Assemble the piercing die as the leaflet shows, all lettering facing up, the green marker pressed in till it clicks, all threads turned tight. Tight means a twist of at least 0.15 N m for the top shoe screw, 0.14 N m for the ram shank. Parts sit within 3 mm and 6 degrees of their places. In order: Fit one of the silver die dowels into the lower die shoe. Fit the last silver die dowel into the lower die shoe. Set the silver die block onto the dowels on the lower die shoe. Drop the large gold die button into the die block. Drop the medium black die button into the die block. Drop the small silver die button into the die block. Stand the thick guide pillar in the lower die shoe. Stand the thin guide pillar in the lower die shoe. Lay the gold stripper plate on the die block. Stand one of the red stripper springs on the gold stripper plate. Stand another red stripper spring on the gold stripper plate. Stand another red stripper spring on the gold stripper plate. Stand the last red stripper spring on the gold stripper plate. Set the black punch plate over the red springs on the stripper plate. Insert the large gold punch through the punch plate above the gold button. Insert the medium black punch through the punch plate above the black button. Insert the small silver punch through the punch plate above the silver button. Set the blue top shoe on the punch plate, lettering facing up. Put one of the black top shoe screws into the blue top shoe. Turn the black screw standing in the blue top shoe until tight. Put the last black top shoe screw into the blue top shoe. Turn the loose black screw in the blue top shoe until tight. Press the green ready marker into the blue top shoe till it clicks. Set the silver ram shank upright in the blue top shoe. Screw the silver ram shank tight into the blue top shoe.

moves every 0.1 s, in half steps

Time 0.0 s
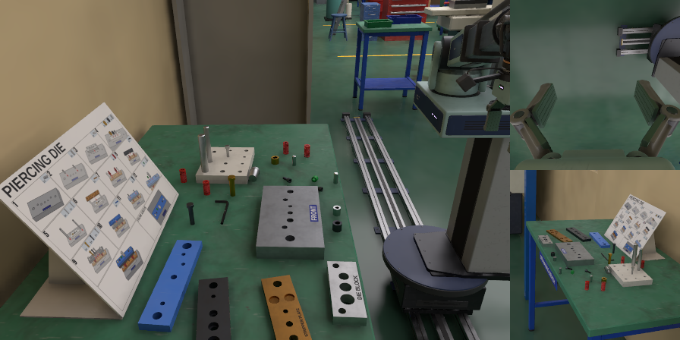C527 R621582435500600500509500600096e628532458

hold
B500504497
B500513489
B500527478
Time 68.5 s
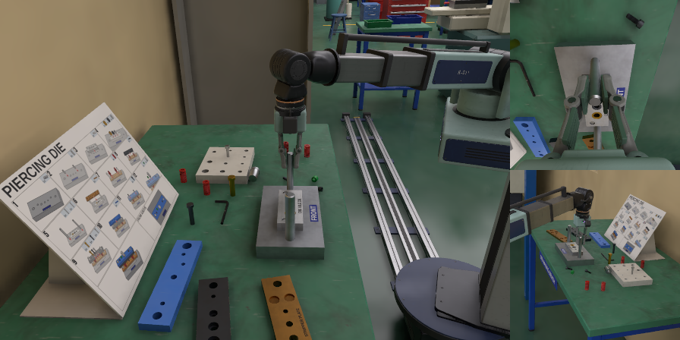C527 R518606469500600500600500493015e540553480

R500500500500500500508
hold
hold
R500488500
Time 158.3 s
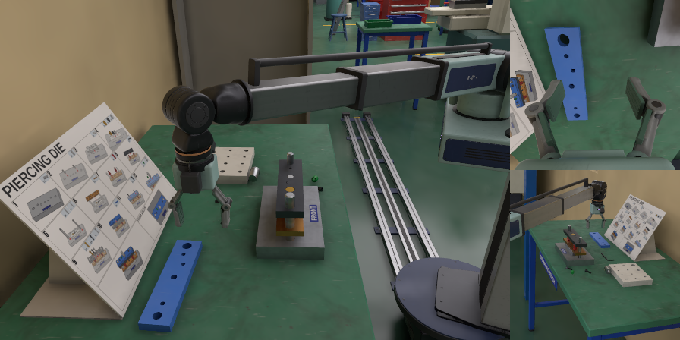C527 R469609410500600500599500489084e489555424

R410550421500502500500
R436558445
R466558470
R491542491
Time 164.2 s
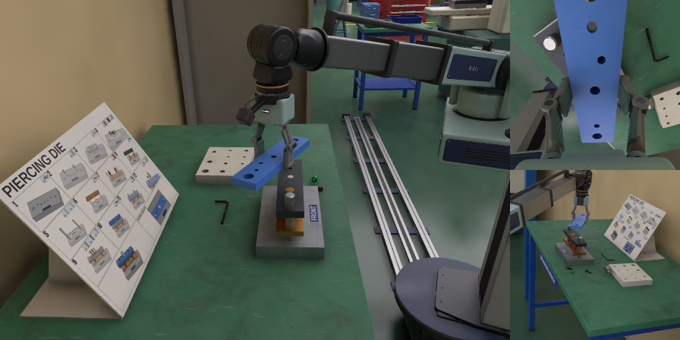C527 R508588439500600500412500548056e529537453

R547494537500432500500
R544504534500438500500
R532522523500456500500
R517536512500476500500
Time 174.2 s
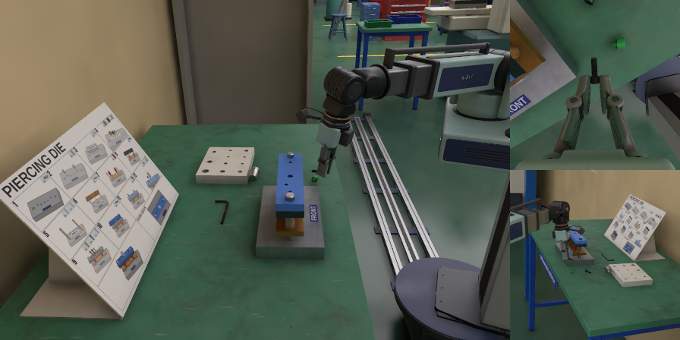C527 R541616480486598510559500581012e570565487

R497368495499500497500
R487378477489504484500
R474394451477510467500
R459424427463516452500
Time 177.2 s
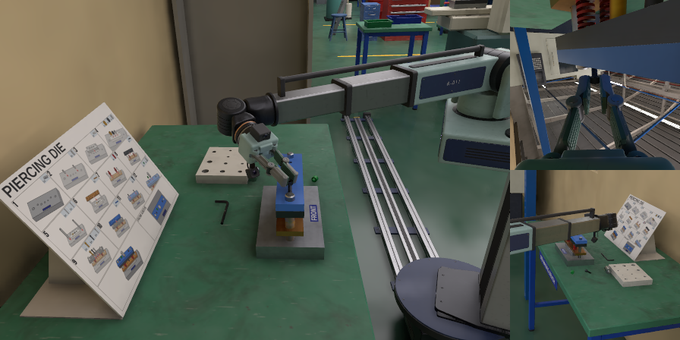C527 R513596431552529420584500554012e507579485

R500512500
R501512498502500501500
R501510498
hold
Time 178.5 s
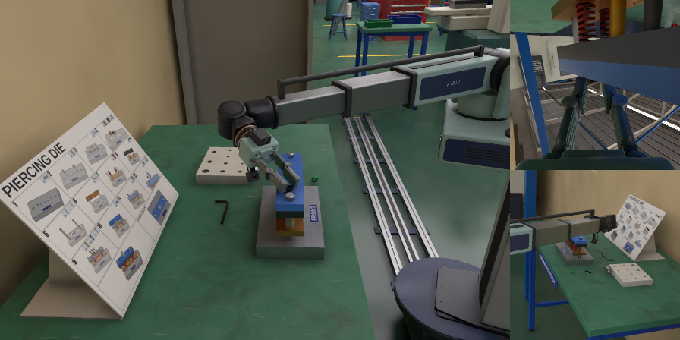C527 R513598430552530420584500554020e507580485

R500462500
R500442500512496508500
R500436500530488523500
R502450501549482535500
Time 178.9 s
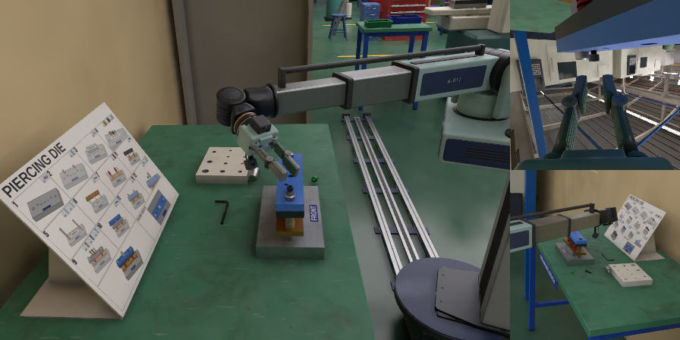C527 R513591431552538424583500556020e507570483

R500470500561478546500
R499488502564474553500
R499498502562470554500
R499502502555462556500
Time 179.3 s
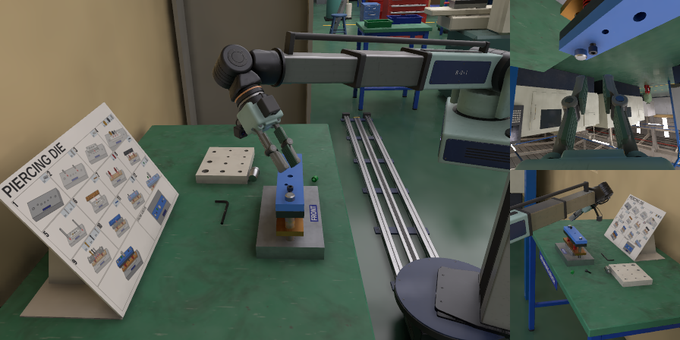C527 R513587430544576452573500568020e510548469

R499504502545450553500
R499504502537438548500
R499504502526428542500
R497502501518420535500
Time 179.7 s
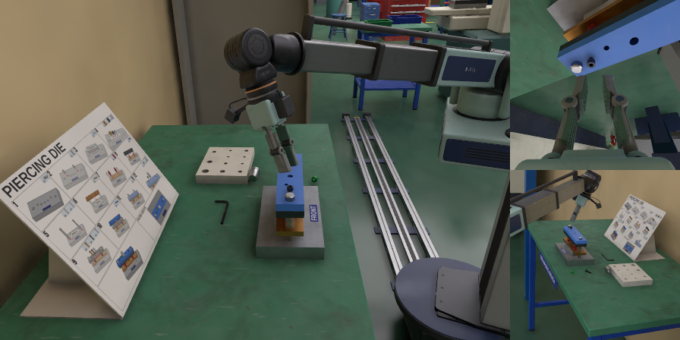C527 R513588431529595485546501589020e518539452

R497502501511416531500
R498500499506414525500
R500502500501414522500
R500500500499412516500
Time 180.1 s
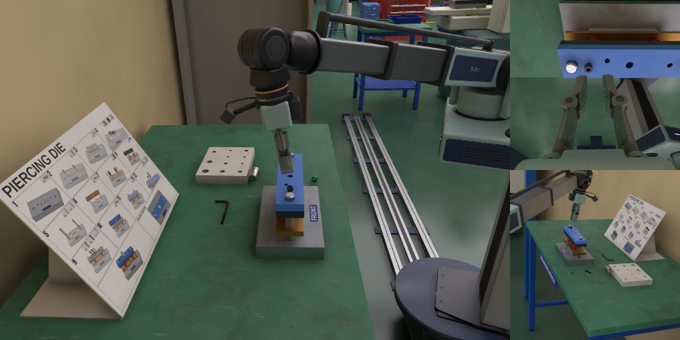C527 R513588431516599501497500600020e524537444

R500502500497412514500
R501502498496410511500
R499502497495410509500
R499500497496410505500
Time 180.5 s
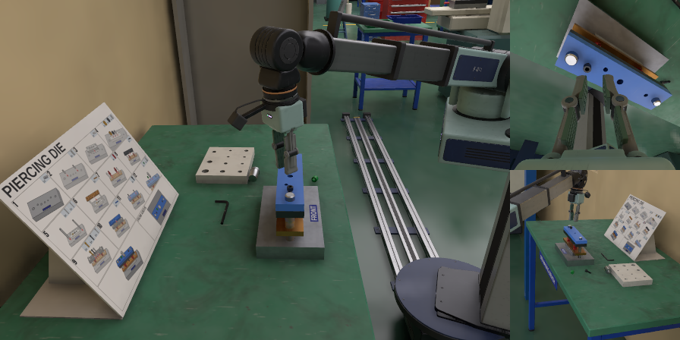C527 R513588431507600504446500584020e529537443

R501500498497412503500
R501502498497412503500
R501502498497410503500
R501502498496410501500
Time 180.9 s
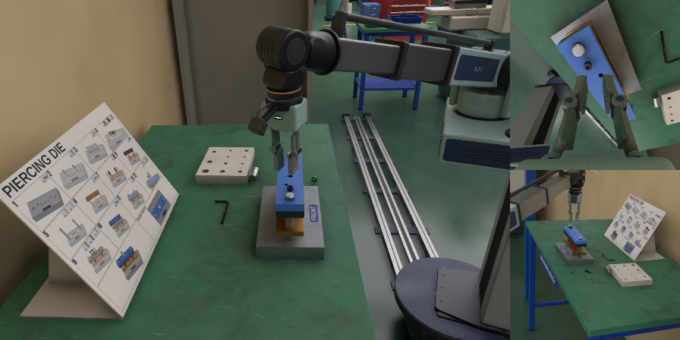C527 R513588430502600505411500545020e531537442

R501502498496410501500
R501504498496410501500
R501506498496410501500
R501508498496410499500
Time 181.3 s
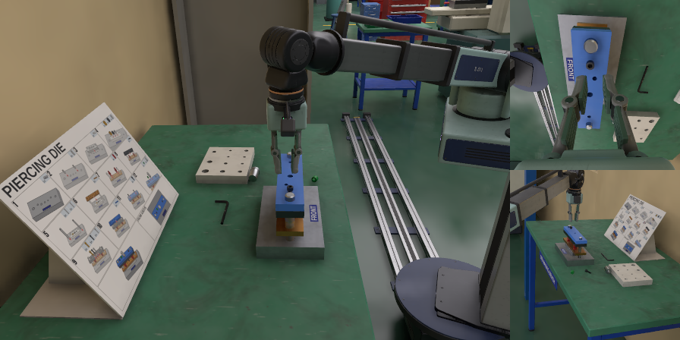C527 R513589430500600503400500493020e533537443

R501510498496410499500
R501516498496412499500
R501524498498414499500
R501538498498430499500
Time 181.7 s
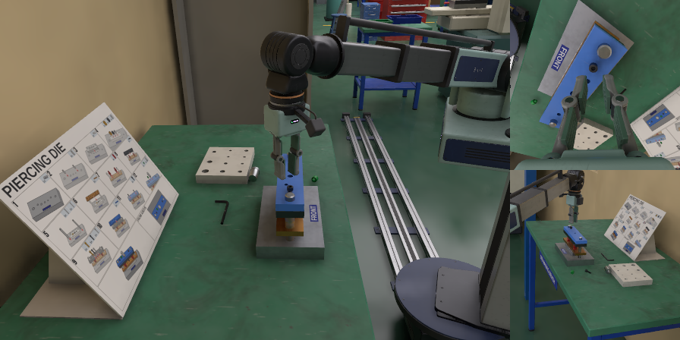C527 R513591430500600501418500443020e533540444

R500550500498458499500
R500548500
R500532500500496500500
hold
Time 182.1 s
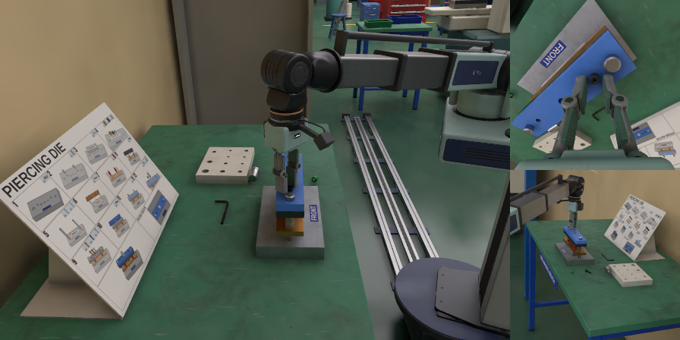C527 R513599430500600500430500429020e533546444

hold
hold
R504498501500544500480
R505498504500586500500
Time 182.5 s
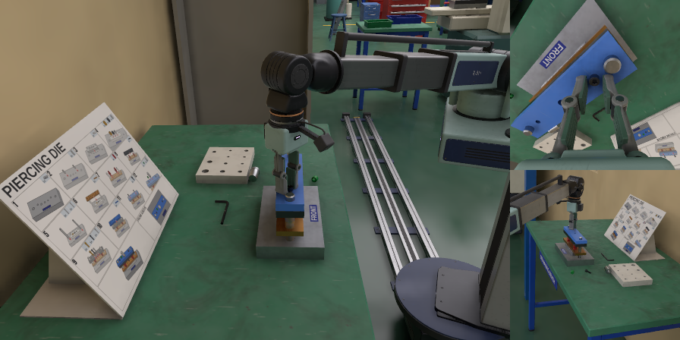C527 R513599430500600500426500432020e533546444

R509500505500618500500
R509500503500626500500
R508500501500628500500
R509500499500628500500
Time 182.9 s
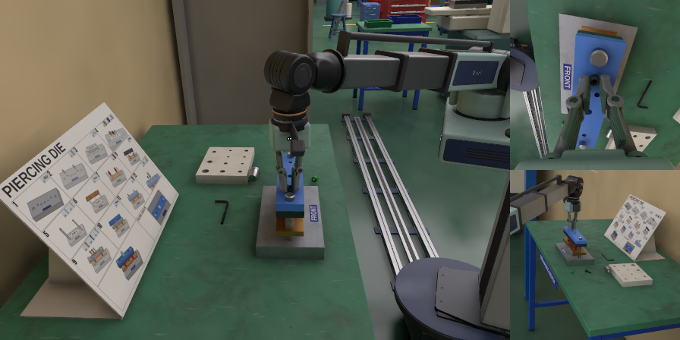C527 R515599430500600500400500498012e534546445

R509500499500628500500
R508500496500628500500
R506500496500628500500
R504500495500614500510
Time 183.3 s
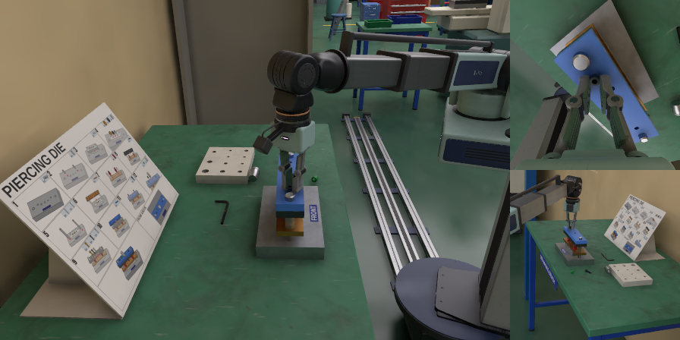C527 R516599430500600500427500568012e536546444

R501500498500540500507
R497500503500454500500
R494500506500390500500
R494500506500366500500
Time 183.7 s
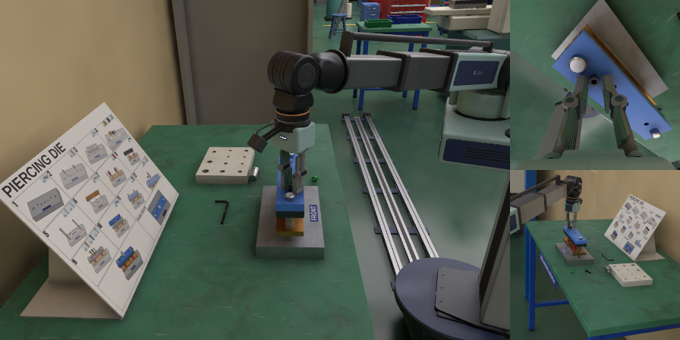C527 R516599430500600500424500565019e535546445

R492500504500360500500
R491500501500360500500
R490500499500360500500
R491500497500360500500
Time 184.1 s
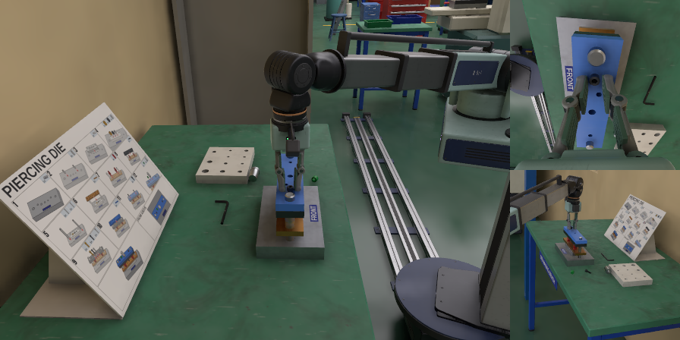C527 R515599430500600500400500498019e534546445

R491500495500360500500
R493500496500376500481
R498500499500452500500
R503500503500542500500
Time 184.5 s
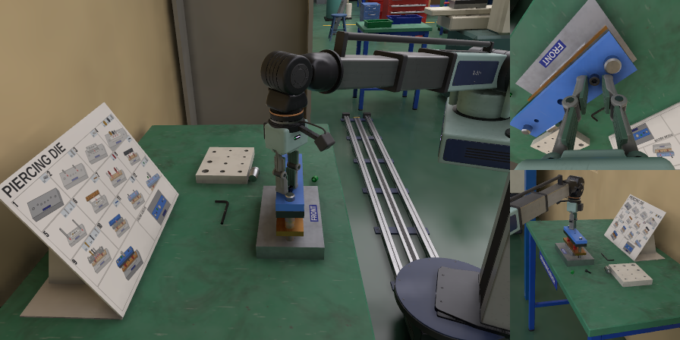C527 R513599430500600500432500427014e533546444

R507500504500608500500
R509500503500634500500
R510500501500640500500
R511500499500640500500
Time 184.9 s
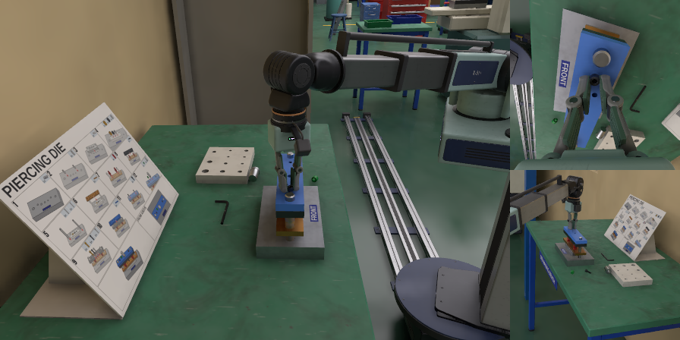C527 R514599430500600500401500488012e534547445

R509500497500640500500
R508500496500640500500
R506500494500640500500
R506500496500630500510
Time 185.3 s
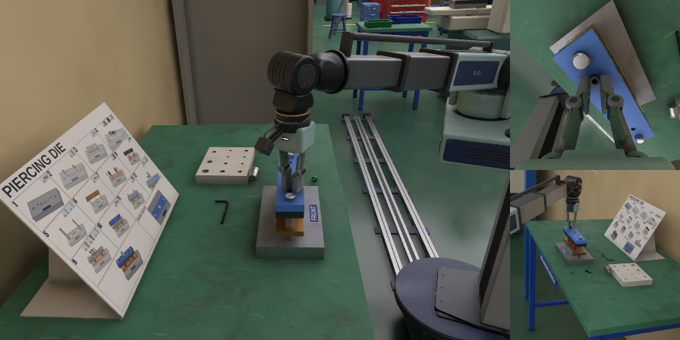C527 R516599430500600500424500565012e536547444

R503500497498578499507
R500500500500520500500
R499498504500474500500
R499498504500458500500
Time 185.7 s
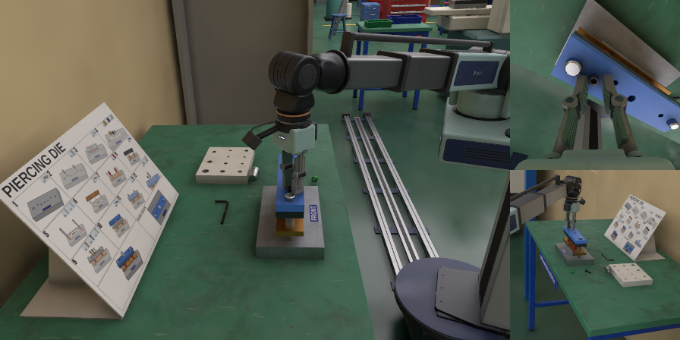C527 R516599429500600500445500584019e536547444

R499500502500454500500
R497500501500448500500
R495500503500422500500
R492500504500392500500
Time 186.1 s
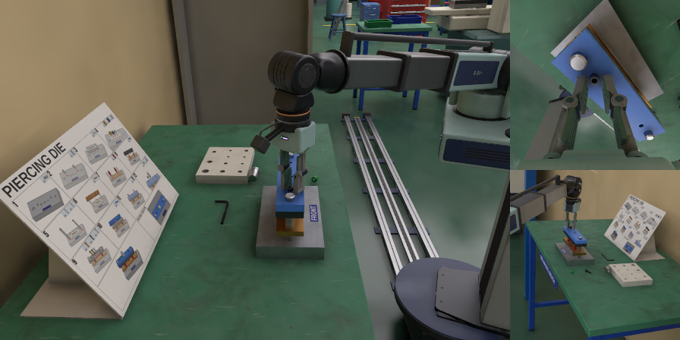C527 R516599430500600500421500561019e536546444

R492500504500370500500
R491500501500362500500
R492500499500360500500
R491500497500360500500
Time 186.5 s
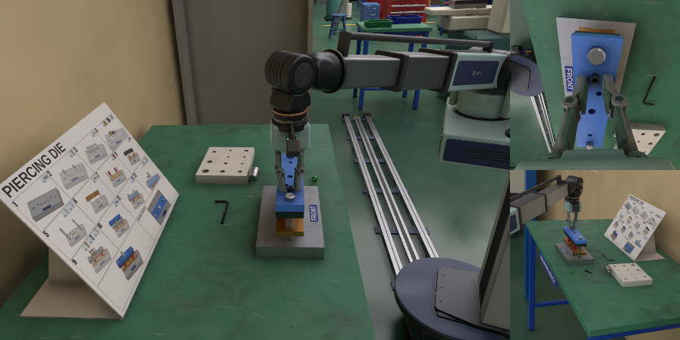C527 R514599430500600500401500487019e534546445

R491500495500360500500
R493500496500376500481
R498500499500454500500
R503500503500542500500
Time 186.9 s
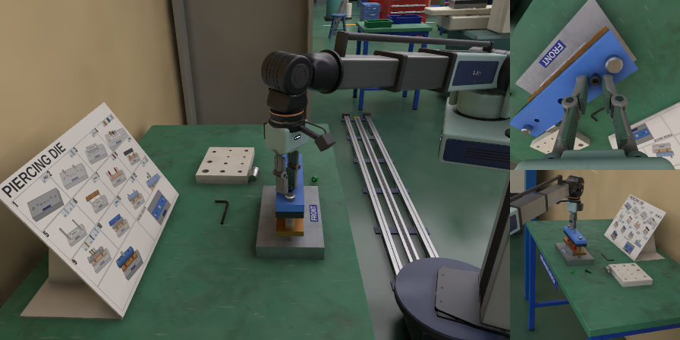C527 R513599430500600500432500427016e533546444

R507500504500608500500
R509500505500634500500
R509500503501640498500
R510500501501640498500
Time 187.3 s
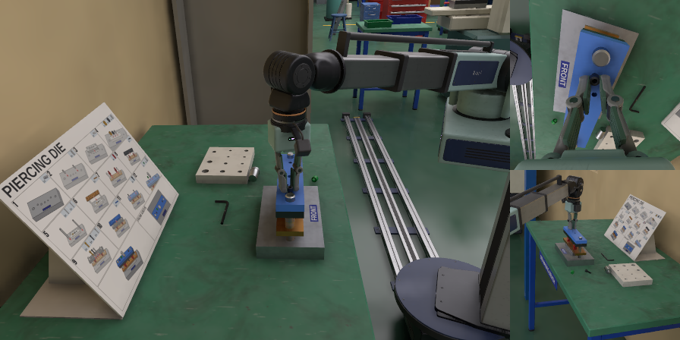C527 R514599430500600500401500488012e534547445

R511500499501640498500
R509500497500640500500
R508500496500640500500
R506500496500626500510
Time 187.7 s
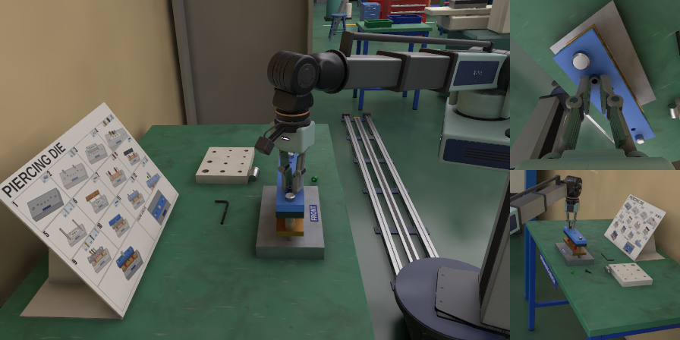C527 R516599430500600500424500565012e536547444

R503500499501548498507
R497500503500458500500
R494500506500390500500
R492500506500366500500
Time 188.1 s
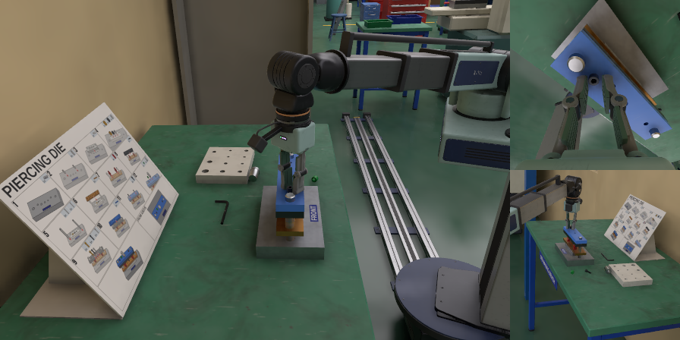C527 R516599430500600500424500565019e536547445

R492498504500362500500
R491500501500360500500
R492500499500360500500
R491500497500360500500
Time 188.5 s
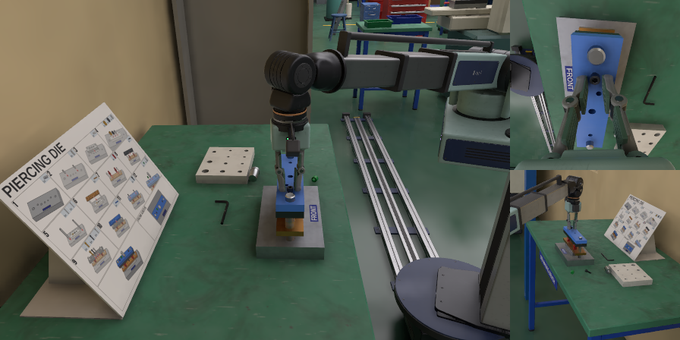C527 R514599430500600500401500487019e534547445

R491500495500360500500
R493500496500374500481
R498500499500452500500
R501500503500542500500
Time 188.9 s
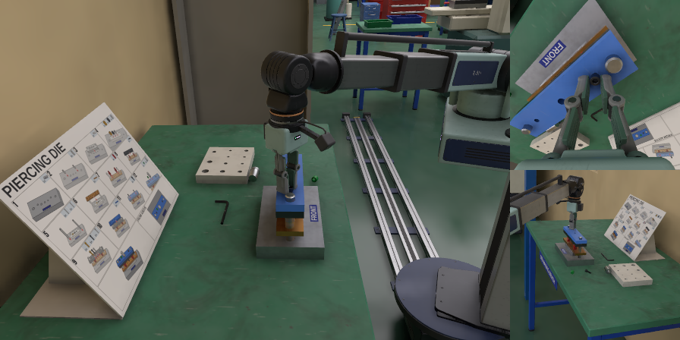C527 R513599429500600500432500426012e533546444

R507500504500610500500
R509500505500634500500
R509500503500640500500
R510500501500640500500
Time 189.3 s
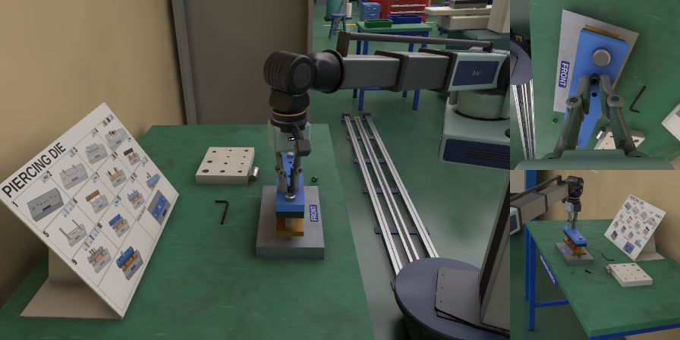C527 R514599430500600500401500488012e534547445

R509500499500640500500
R509500497500640500500
R508500496500640500500
R506500496500626500510
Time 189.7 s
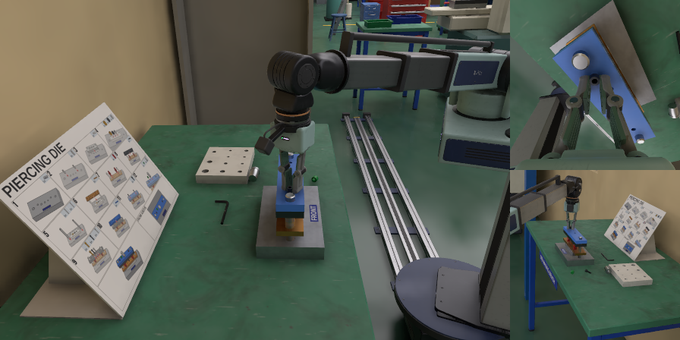C527 R516599430500600500424500565012e536547444

R503500499500548500507
R497498503500458500500
R494498504500390500500
R492500506500366500500
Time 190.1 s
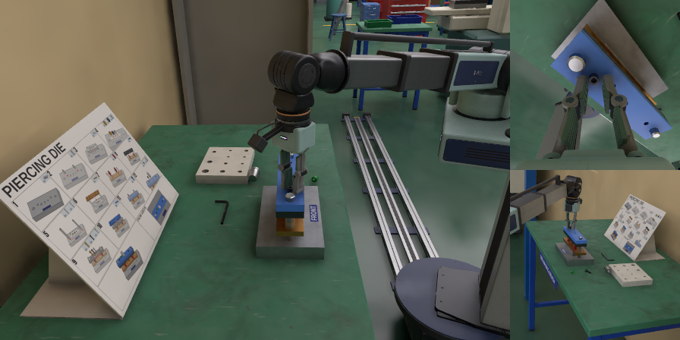C527 R516599430500600500424500565019e536546445

R491500503500360500500
R491500501500360500500
R490500499500360500500
R492500497500360500500
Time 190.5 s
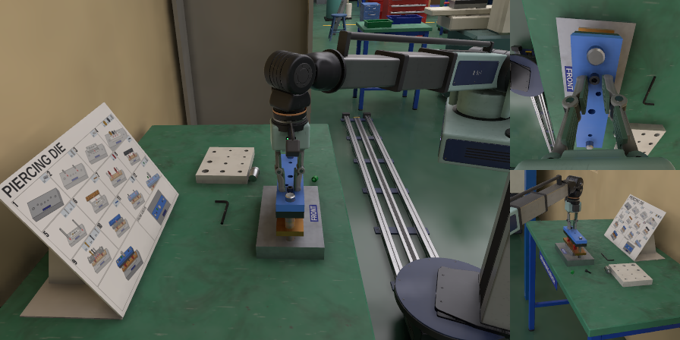C527 R514599430500600500401500487019e534546445

R491500497500360500500
R493500496500368500500
R495500496500406500500
hold
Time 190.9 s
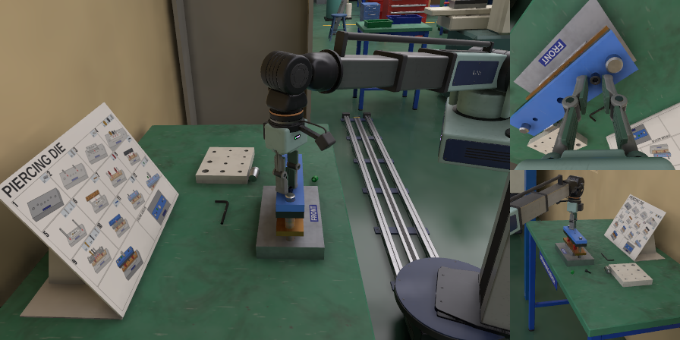C527 R513599430500600500437500422019e533546444

R501500498500484500500
R500500500
hold
R500500500500508500481
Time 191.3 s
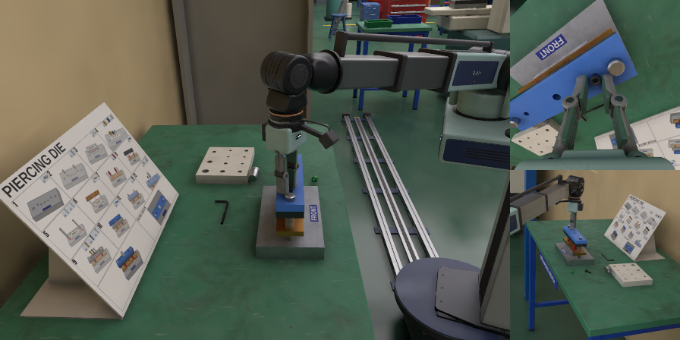C527 R513599429500600500443500418019e533546444

R502500501500546500500
R506500502500592500500
R509500503500624500500
R510500501500638500500
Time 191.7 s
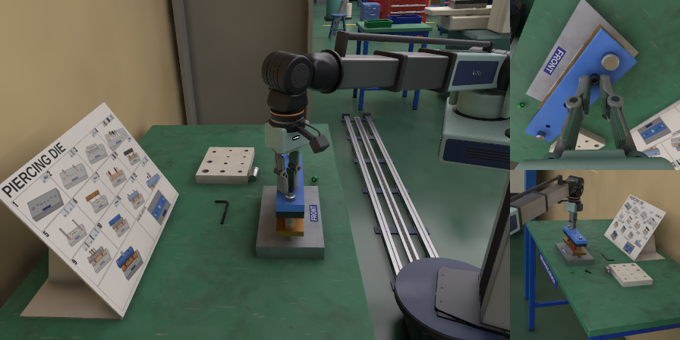C527 R513599430500600500414500449012e533546445

R511500499500640500500
R511500499501640498500
R509500497501640498500
R510500495500640500500
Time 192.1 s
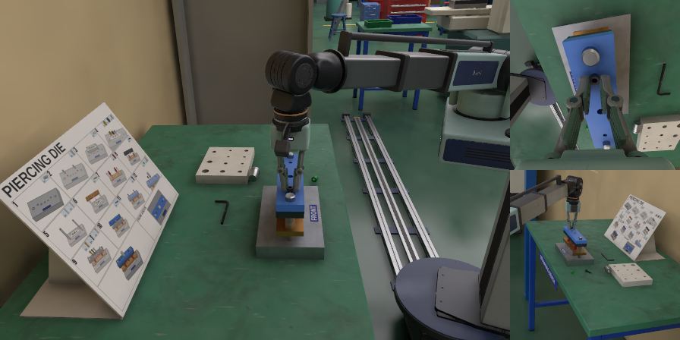C527 R515599430500600500404500529012e535547445

R509500492500640500500
R507500492500624500510
R501500496500546500507
R497500501500458500500
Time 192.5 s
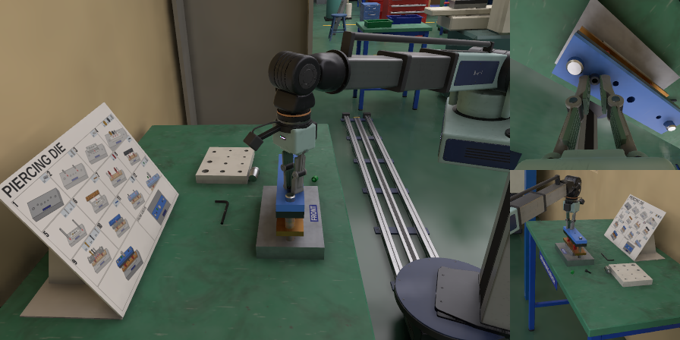C527 R516599429500600500445500584018e536547444

R494500504500392500500
R492500506500366500500
R491500503500360500500
R491500503500360500500
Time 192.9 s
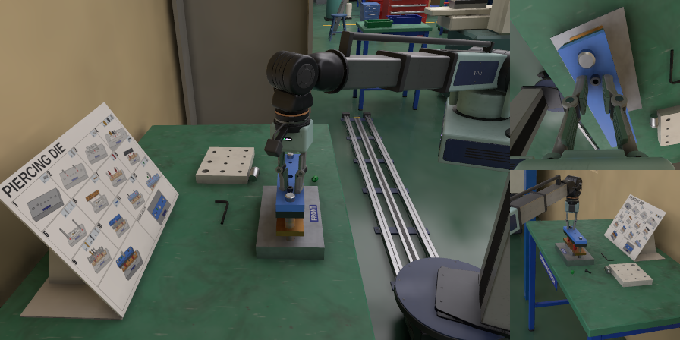C527 R515599430500600500404500528019e535547444

R491500501500360500500
R492500497500360500500
R491500495500360500500
R491500495500376500481
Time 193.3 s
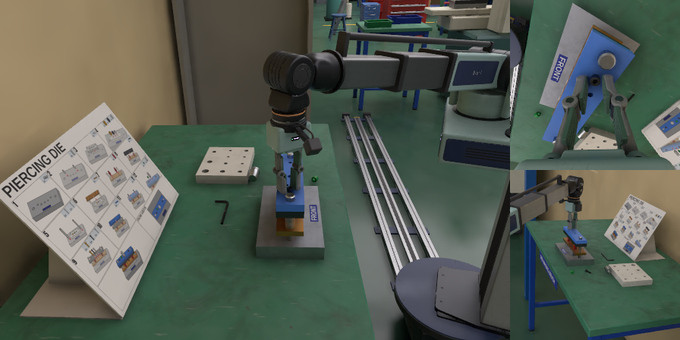C527 R514599430500600500415500448019e534547444

R496500499500452500500
R503500503500542500500
R507500504500608500500
R509500503500634500500
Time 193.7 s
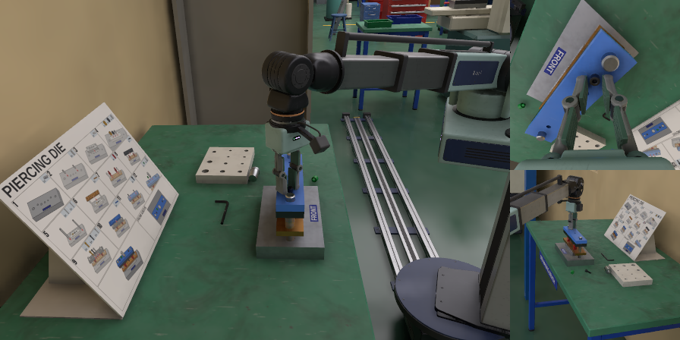C527 R514599430500600500414500449019e533547444

R510500501500638500500
R511500499500640500500
R511500499501640498500
R509500497501640498500
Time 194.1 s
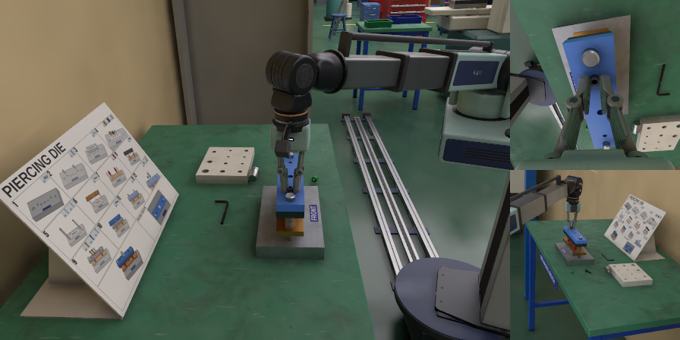C527 R515599430500600500404500529012e535547444

R508500494500640500500
R508500494500626500510
R503500497500548500507
R499500502501458498500
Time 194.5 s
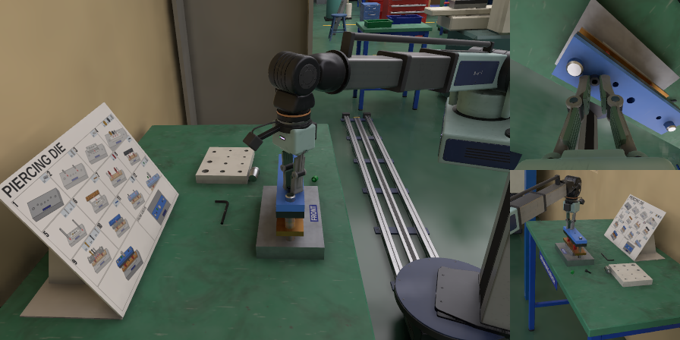C527 R516599429500600500446500584013e536547444

R496500505500390500500
R492500506500366500500
R490500505500360500500
R491498503500360500500
